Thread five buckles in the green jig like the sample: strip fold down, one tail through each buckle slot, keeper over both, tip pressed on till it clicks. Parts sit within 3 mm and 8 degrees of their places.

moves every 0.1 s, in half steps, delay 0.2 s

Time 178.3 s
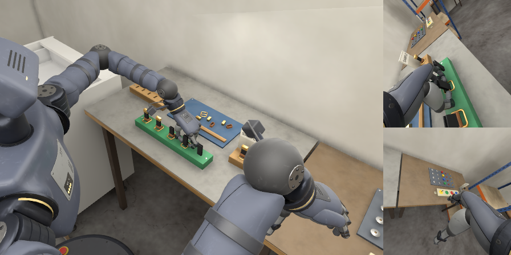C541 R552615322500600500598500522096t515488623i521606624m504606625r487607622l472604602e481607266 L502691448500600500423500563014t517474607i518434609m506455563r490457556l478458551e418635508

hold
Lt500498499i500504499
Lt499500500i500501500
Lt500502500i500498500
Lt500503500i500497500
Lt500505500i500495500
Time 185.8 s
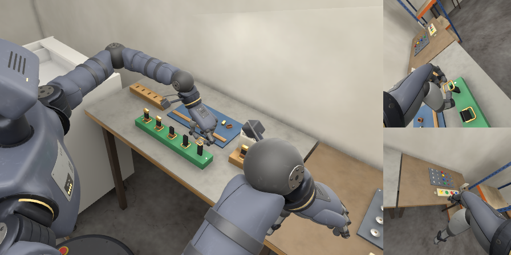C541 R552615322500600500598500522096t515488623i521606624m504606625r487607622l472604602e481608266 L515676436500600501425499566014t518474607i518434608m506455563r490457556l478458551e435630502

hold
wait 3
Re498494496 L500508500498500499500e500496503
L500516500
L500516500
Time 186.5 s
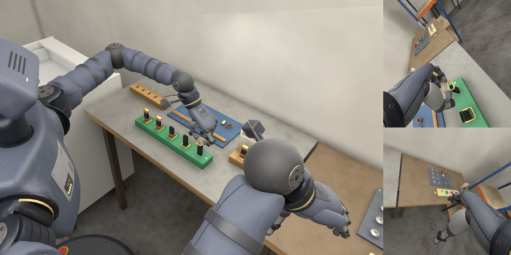C541 R552615322500600500598500522096t515488623i521606624m504606625r487607622l472604602e481608266 L515676436500600501425499566014t518474607i518434608m506455563r490457556l478458551e435630502

L500514500
L502512501
L500512500
L500514500
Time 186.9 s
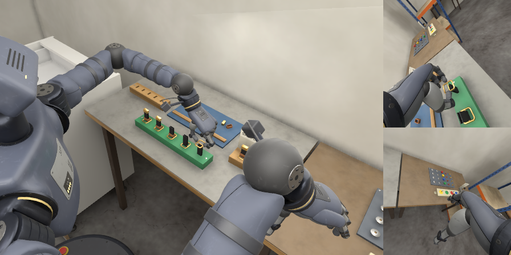C541 R552615322500600500598500522096t515488623i521606624m504606625r487607622l472604602e481607265 L515679436500600500425500566014t518474607i518434608m506455563r490457556l478458551e435630502

L500520497
L501526498
L500532500
L500534500
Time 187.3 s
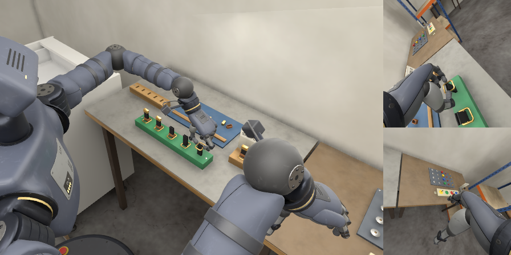C541 R552615322500600500598500522096t515488623i521606624m504606625r487607622l472604602e481607265 L515682436500600500425500566014t518474607i518434608m506455563r490457556l478458551e435632502

L500532500
L500524500
L500514500
hold
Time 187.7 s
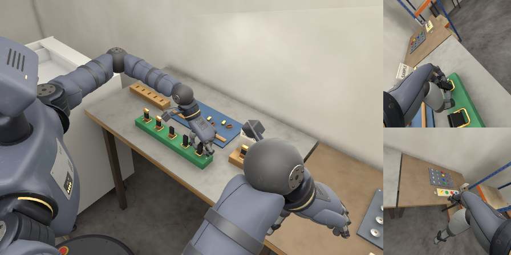C541 R552615322500600500598500522096t515488623i521606624m504606625r487607622l472604602e481607265 L515689436500600500425500566014t518474607i518434608m506455563r490457556l478458551e435634502

hold
hold
Lt499498499i500504498
Lt499500500i500501500
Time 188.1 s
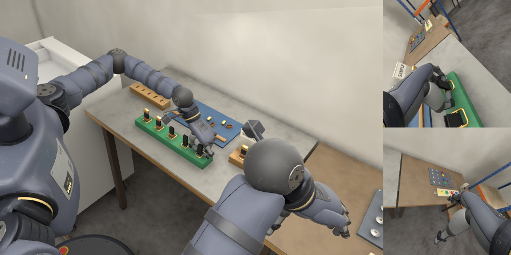C541 R552615322500600500598500522096t515488623i521606624m504606625r487607622l472604602e481607265 L515691436500600500425500566014t518474607i518434608m506455563r490457556l478458551e435635502

Lt500502500i500498500
Lt500503500i500497500
Lt500504500i500494500m500500501r500500501l500500501
Lt500502500m500501505r500500503l500501503
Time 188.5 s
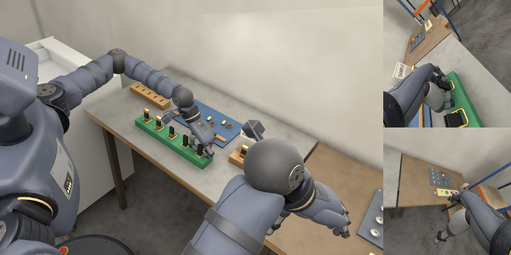C541 R552615322500600500598500522096t515488623i521606624m504606625r487607622l472604602e481607265 L515691436500600500425500566015t517475607i517434608m506455563r490457556l478458551e435635502

Li500498499m500502507r500501503l501503504
Lm500502508r500502507l500501504
L500494500m500500506l500501502
L500484500i499500500m500500504r500500504l500500502
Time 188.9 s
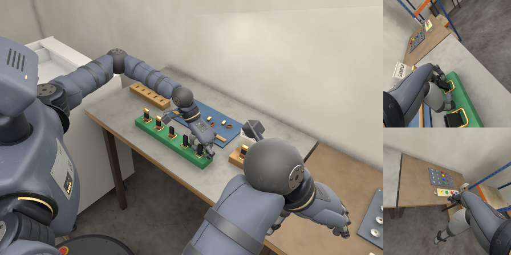C541 R552615322500600500598500522096t515488623i521606624m504606625r487607622l472604602e481607265 L515691436500600500425500566020t517478607i517428608m506456567r490458559l478460553e435635502

L498462499r500500502l501500502
L498436499m500500502r500500502e497472503
Re498496499 L500424500l501500502e499466502
L500426500t499500500e501468498
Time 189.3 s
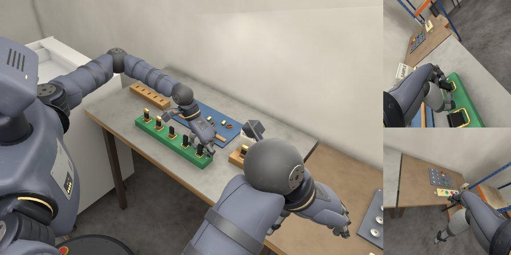C541 R552615322500600500598500522096t515488623i521606624m504606625r487607622l472604602e481607265 L515687436500600500425500566020t517478607i517428608m506457573r490459564l478461556e435634502

L500442500l500500502
L500460500
L499480502l500500501
hold
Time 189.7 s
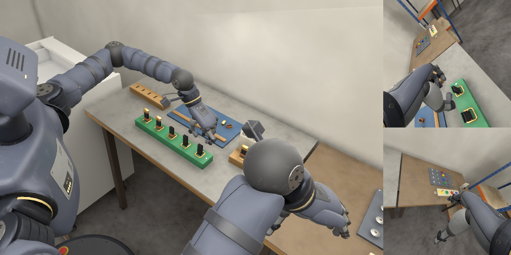C541 R552615322500600500598500522096t515488623i521606624m504606625r487607622l472604602e481607265 L515672436501600500425500566020t517478607i517428608m506457574r490460566l479461558e435628502

L500498500
hold
hold
Lt501500501i500499502
Lt501505508i498492510
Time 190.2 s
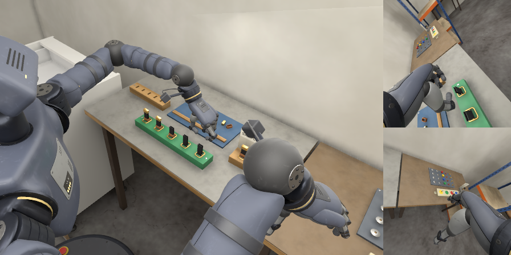C541 R552615322500600500598500522096t515488623i521606624m504606625r487607622l472604602e481607265 L515670436500600500425500566020t516478607i517428608m506457575r490460566l478461559e435627502

Lt501517516i498480516
Lt501528515i499473513
Lt499528508i501479506
Lt498517501i501487500
Lt497508499
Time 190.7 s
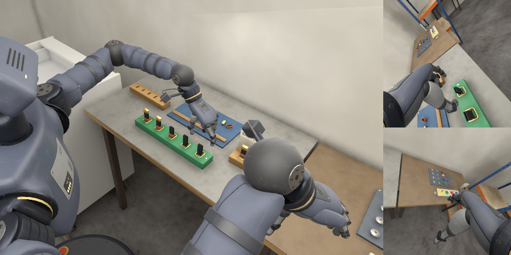C541 R552615322500600500598500522096t515488623i521606624m504606625r487607622l472604602e481607265 L515670436500600500425500566054t518500624i514403625m506457575r490460566l478461559e435627502

hold
hold
L508500512500492500500t500489501i500508501
L520500526500482500500t500487501i500511501
L536500550500464500500t500486501i500512501
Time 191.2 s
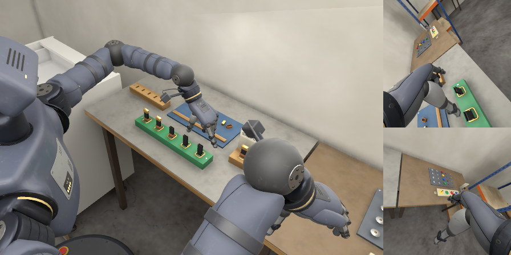C541 R552615322500600500598500522096t515488623i521606624m504606625r487607622l472604602e481607265 L515670436500600500425500566071t515512623i515394624m506457575r490460566l478461559e435627502

L550500572500448500500t500488500i500513500
L560500585500438500500t500487500i500514500
L566500590500436500500t500487500i500512500
L568500591500434500500t500488500i500513500e520484488
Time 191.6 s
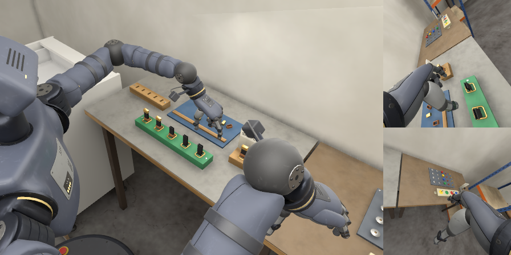C541 R552615322500600500598500522096t515488623i521606624m504606625r487607622l472604602e481607265 L522670446500600500411500545048t515496625i515409625m506457575r490460566l478461559e434626502

L568502591500432500500t500490500i500512500
L565512591503434500500t500491500i500505500
L560528585503438500500t500498500i500505500
L546550563501452498500t500497500
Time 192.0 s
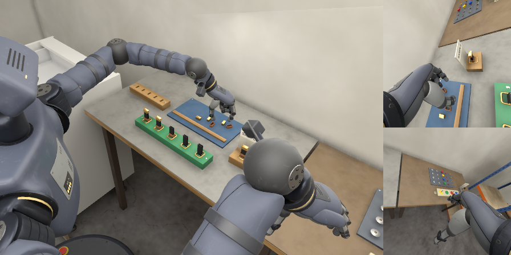C541 R552615322500600500598500522096t515488623i521606624m504606625r487607622l472604602e481607265 L536670465499600499400499499024t515481625i515426625m506457575r490460566l478461559e439624499

L530564540501470498500t500498499m500500499
L513556519503486500500t501492499i501508499m500500497r500500498l501500498
L505536507t500498500i500502500m500499500r501500500l501500500
L501518498t500501500i499499500m500500501r500500501
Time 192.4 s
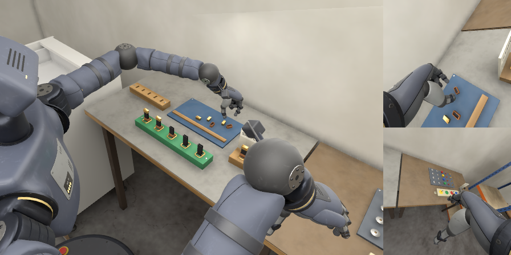C541 R552615322500600500598500522096t515488623i521606624m504606625r487607622l472604602e481607265 L546679479500600499406499465017t515476624i515431625m506457574r490460566l478461559e446628495

hold
Lt500502500l500500501
Li500499500
hold
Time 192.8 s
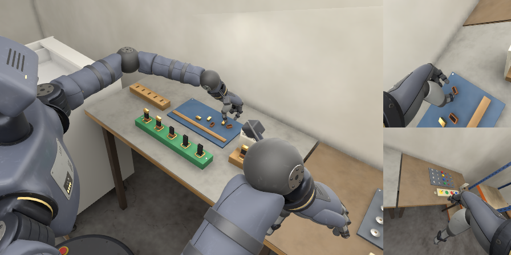C541 R552615322500600500598500522096t515488623i521606624m504606625r487607622l472604602e481607265 L547684480500600500407500463016t515475624i515432625m506457574r490460566l479461559e447630495

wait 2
L499508502
L496518502498500499500
L496530502
L499536502e503510500
L500532500e504506498
